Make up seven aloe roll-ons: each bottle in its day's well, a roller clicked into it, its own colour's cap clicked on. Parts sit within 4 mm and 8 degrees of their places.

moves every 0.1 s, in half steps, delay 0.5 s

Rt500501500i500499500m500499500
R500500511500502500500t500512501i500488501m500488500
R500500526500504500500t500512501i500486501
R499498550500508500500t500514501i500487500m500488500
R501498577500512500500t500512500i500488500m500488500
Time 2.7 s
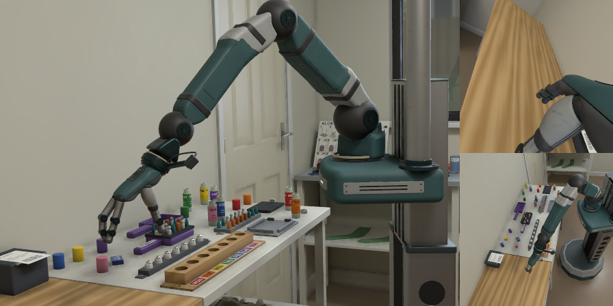C507 R447579560500600499413500450096t515488623i521606624m504606625e528469613

R503498598500516500500t500512500i500488500m500488500
R504498611500518500500t500512500i500488500m500488500
R507498618500520500500t500511500i500490500m500488500
R510498619500520500500t500508500i500495500m500495500
R514498619502522499500t500502500i500497500m500495500
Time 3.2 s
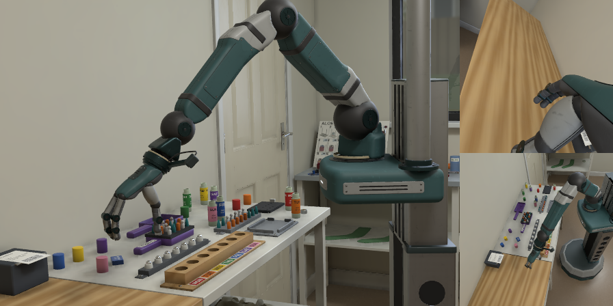C507 R447579567500600499411500454073t515503625i521589625m504592625e528468615

R516500619502522499500t500499500i500499500m500499500
R520500617500522500500t501511498i500491499m500494499
R524500618501522502500t500501500i500499500m500499500
R526498617501522502500t501514497i500492498m500494499
R529498618501524502500t499497500i500504500m500501500
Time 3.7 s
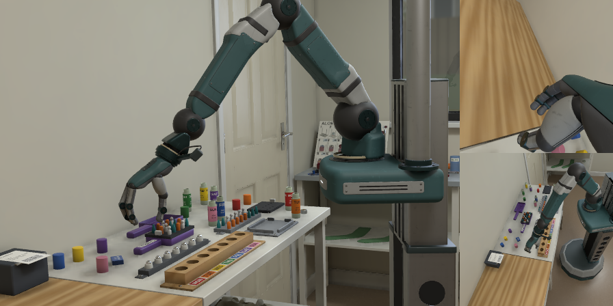C507 R449578595500600499405499470041t515519625i521574625m504576625e531461626

R532498616500524500500
R536498615502524499500t499493501
R540498613503526501500t500497501
R542500614501526502500
R546498613501528502500
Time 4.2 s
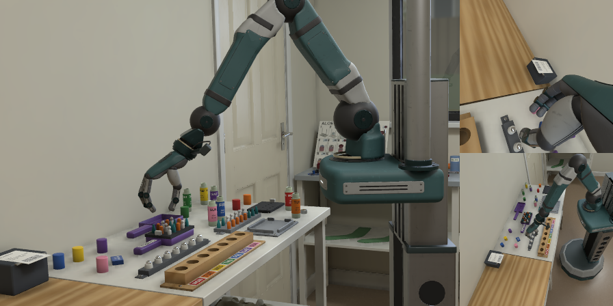C507 R455578624498600499401498489027t516527623i521567624m504571625e537456637

R550498611503528501500
R552498611503528501500
R555500609503530501500
R557500608503530501500
R561498607503530501500
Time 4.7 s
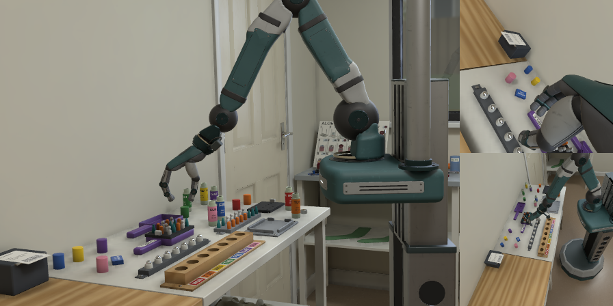C507 R464578649497600499401497510037t515521624i521573625m504573625e543452646

R563498606503532501500
R565498605503532501500
R568500602503532501500
R571500600503532501500
R573498600502532499500
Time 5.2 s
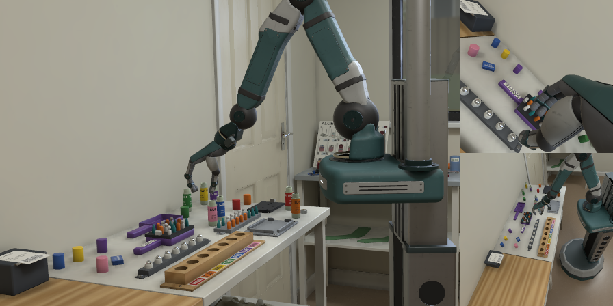C507 R479577678495600501407495537037t515521624i521573625m504573625e550450654

R576498596502532499500
R579498597502532499500
R580498595502532499500
R581498592502532499500
R583498591502532499500
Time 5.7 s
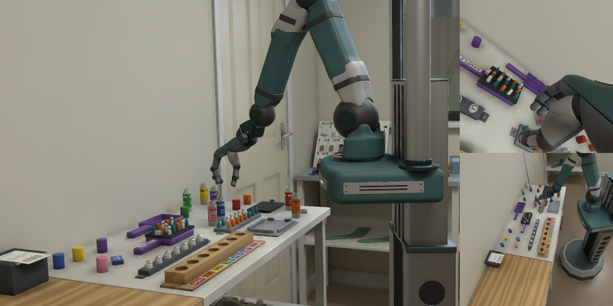C507 R495577703494600503422493562037t515521624i521573625m504573625e556449660

R585500591502530499500
R588500587501530497500
R589498587501530497500
R591498584502530499500
R590498582502528499500
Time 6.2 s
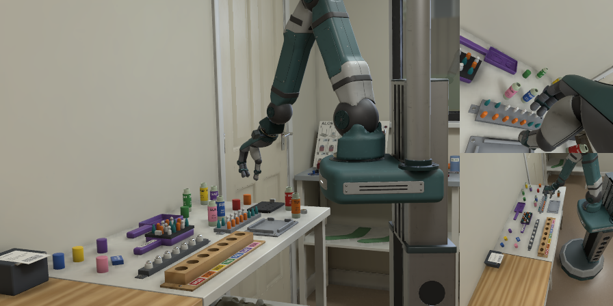C507 R512577723495600505440493580037t515521624i521573625m504573625e562449666

R588500578501526497500
R583502570499522498500
R572504559502518499500
R552506543502514499500
R535508527
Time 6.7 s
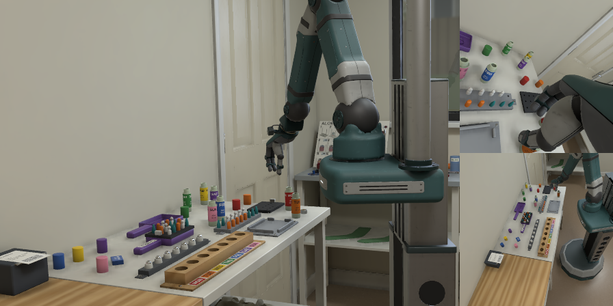C507 R536576746497600506465493594037t515521624i521573625m504573625e567451673

R518508512500504500500
R509504505
hold
hold
hold
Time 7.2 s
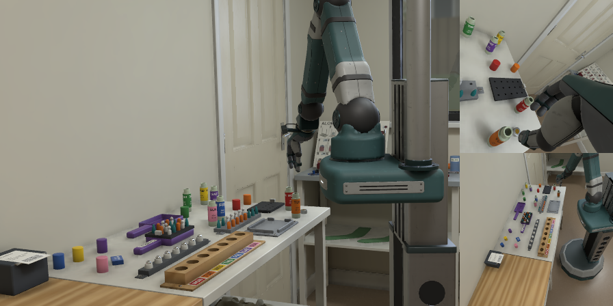C507 R552577761498600507481493598037t515521624i521573625m504573625e571454681

hold
R500498500
hold
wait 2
R498500501500498500500
hold
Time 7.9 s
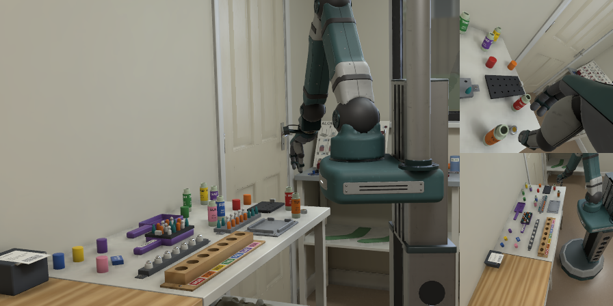C507 R554578762499600507483493598037t515521624i521573625m504573625e572454682

hold
R500500500500500500500
hold
hold
hold
R502500499
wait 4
R498500501
hold
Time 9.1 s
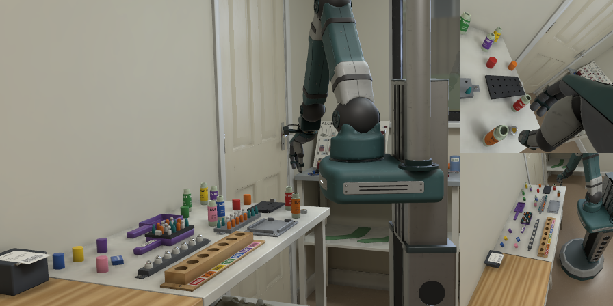C507 R554578762499600507482493598037t515521624i521573625m504573625e572454682

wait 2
R497512499
R495524498
R491540499
R490550497500498500500
R490552497
R490548497
R493534499
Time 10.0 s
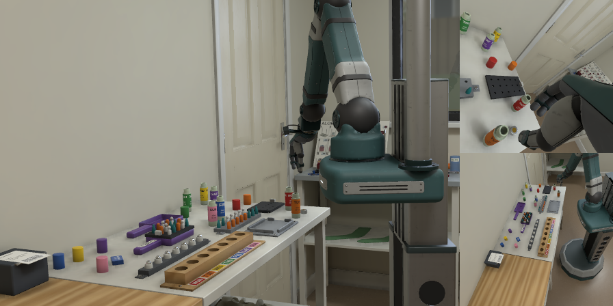C507 R554579762499600507482493598037t515521624i521573625m504573625e572455683

R497522499500500500500
hold
R499504498
hold
hold
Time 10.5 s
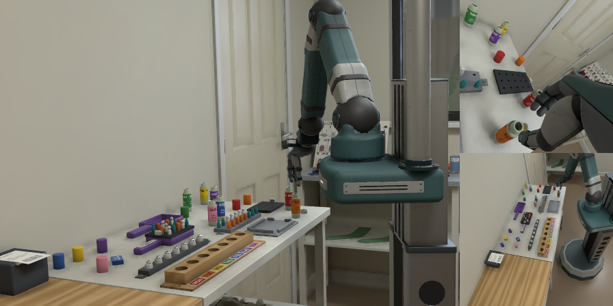C507 R551590762498600507481493598037t515521624i521573625m504573625e569461692

R500514500
R501532502
R501550502
R500556500
R500548500502498499500
R500532500
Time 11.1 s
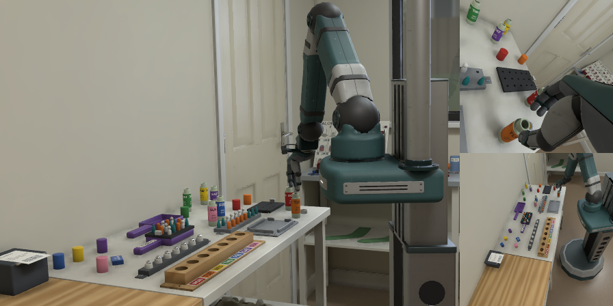C507 R551593761498600507481493598037t515521624i521573625m504573625e569463695

R500516500500500500500
hold
hold
hold
Rt500506500i500490500m500490500
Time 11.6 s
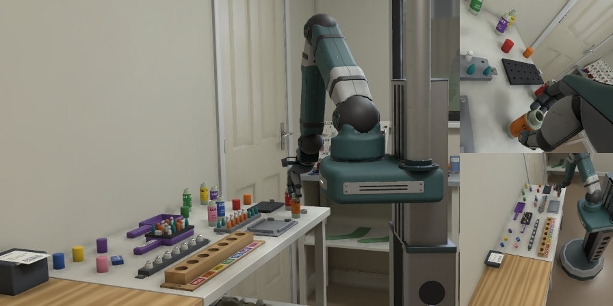C507 R551604762498600507480493598037t515521624i521573625m504573625e567470703

R500500500
Rt500505500i500496500m500495500
R500502500t500501500
Rt501511497i500495498m500498499
Rt502521493i499486496m500493497
R500498500t502527490i499482494m500490496
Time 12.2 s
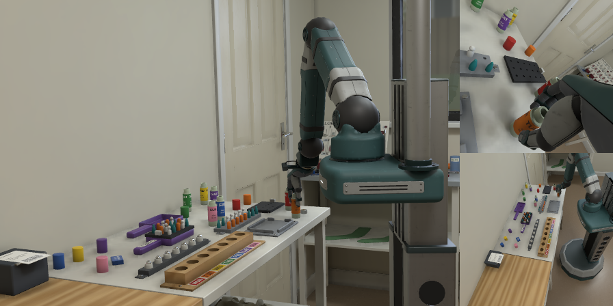C507 R551607762498600507480493598036t515521624i521573625m504573625e567472705

R500484500t502522493i499484495
R500466500t501516495i499487496m501492497
R500442500t501517495
R498424496t502519494
R487424488500496500500t502522493i500485495m500492497
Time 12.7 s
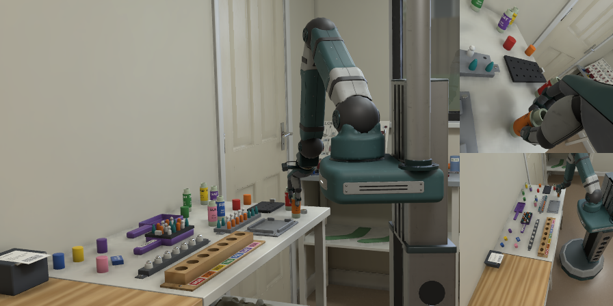C507 R551607762499600507480493598023t516528624i521565625m504566625e567472705

R468434479500490500500t502525492i500484495m500491497
R443458461500484500500t502526491i499483494m501490496
R423480445500478500500
R413494434500474500500
R410498429498474501500
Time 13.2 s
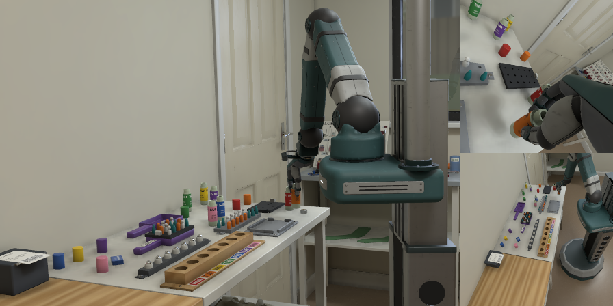C507 R551596762498600507480493598022t515528624i521565625m504565625e568465697

R411500424498474501500
R413502419498472501500
R415502418500470500500
R416500416500470500500
R421500411498470501500
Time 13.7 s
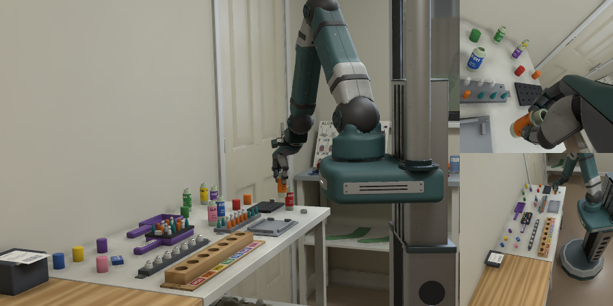C507 R539587752498600507468493594022t515528624i521564625m504565625e564457685

R424500408498472501500
R427502407498470501500
R428502404498470501500
R433500400499470503500
R437500398499468503500
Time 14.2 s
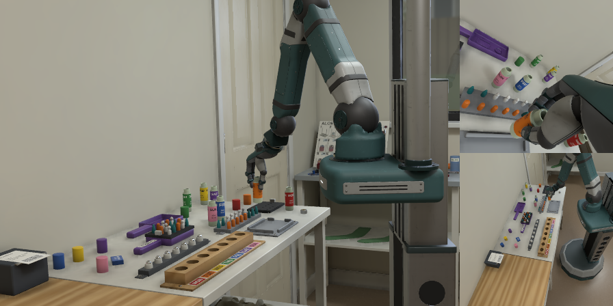C507 R516587731497600506444493582022t515528624i521564625m504565625e556455677

R441500397500468500500t504526490
R443502393498468501500
R448502389498468501500
R452500388498468501500
R456500388498468501500
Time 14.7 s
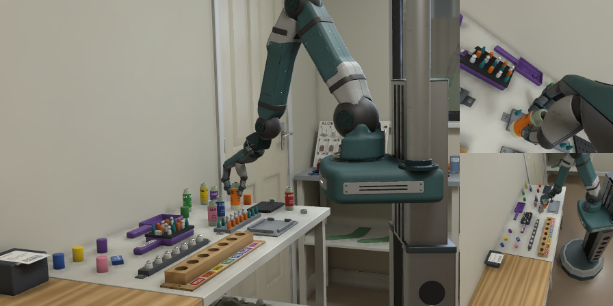C507 R498587708496600505424494565022t514528624i521564625m504565625e549454669

R460500387498468501500
R464502385498468501500
R466500384498468501500
R469500383498468501500
R473500381498468501500
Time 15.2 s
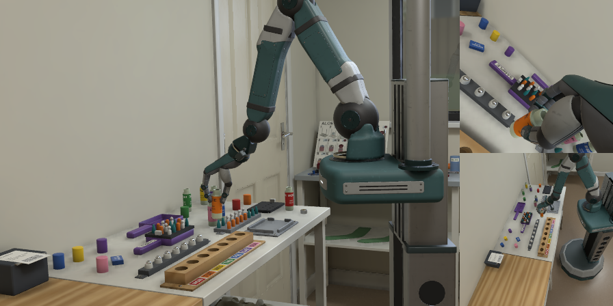C507 R485587682495600503409494541021t515528624i521564625m504565625e544454659

R478502382498468501500
R480502383498470501500
R485504383498470501500
R487508389498472501500
R492520411497478499500
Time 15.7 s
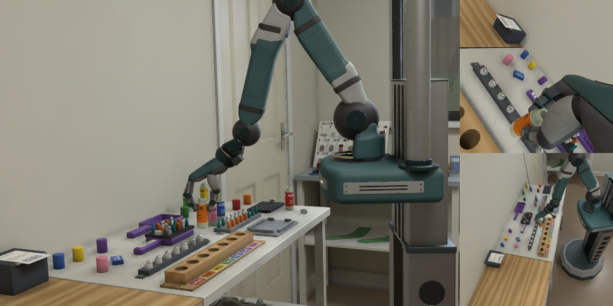C507 R477587655494600502401494514021t515528624i521564625m504565625e540454649

R495532435497486499500
R499534461498492501500
R500526483
hold
R501504497
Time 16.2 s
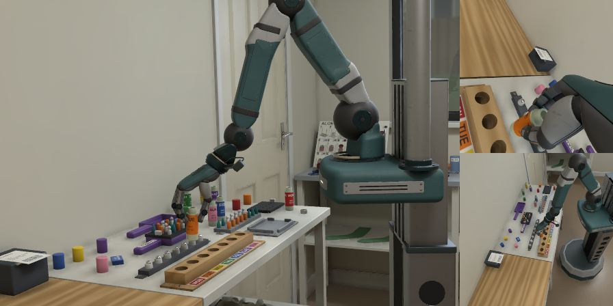C507 R472588627494600500401494488021t515528624i521564625m504565625e537456638

hold
hold
R491502504
R483504505501502497500
R483516505500502496500
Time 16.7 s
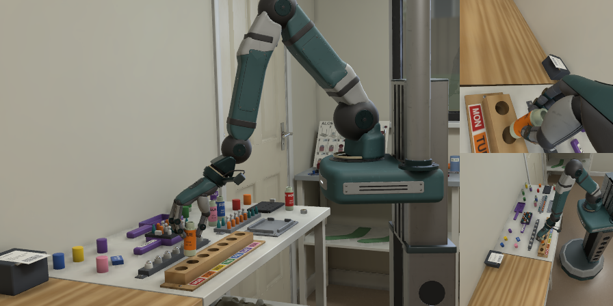C507 R471594618494600499402494481021t515528624i521564625m504565625e530460633

R491526504502500495500
R496536502502500495500
R498538501500500496500
R501536502
R501538502m500492498
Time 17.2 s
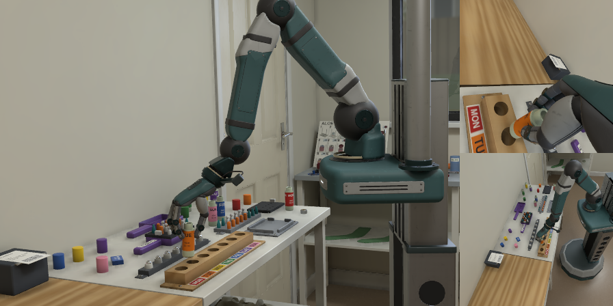C507 R470595618494600499402494481021t515528624i521564625m504565625e529461633

R501528502
hold
hold
R501506502
R503496503
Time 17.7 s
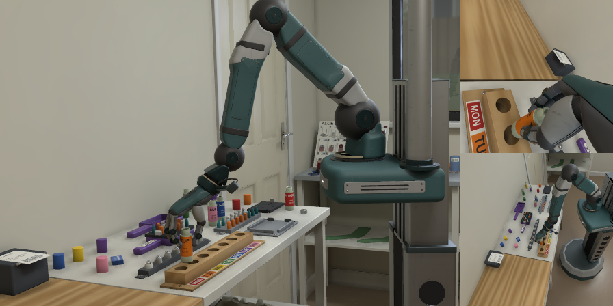C507 R468601619497600500402497482021t517528623i521563624m504565624e524466633

R509492501
R514488498
R517490495500498500500
R515494494
R507498497
